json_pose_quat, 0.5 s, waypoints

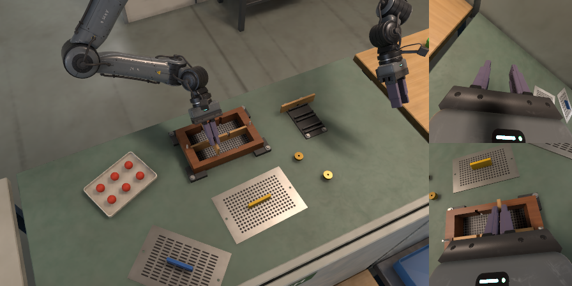R 388 -195 87, 72 0 -69, 0 -100 0, 7. L 564 349 208, 77 -4 -64, 25 -90 35, 42. Base. Camera 994 -465 1087, -50 22 -84, 41 91 0
{"right": {"position": [0.388, -0.195, 0.087], "rotation": [0.001, 0.919, 0.000, 0.394], "gripper": 0.007}, "left": {"position": [0.564, 0.349, 0.208], "rotation": [0.109, 0.885, 0.192, 0.409], "gripper": 0.042}, "base": [0.000, 0.000, 0.000]}

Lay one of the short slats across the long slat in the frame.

{"right": {"position": [0.388, -0.195, 0.092], "rotation": [0.000, 0.918, -0.003, 0.396], "gripper": 0.000}}
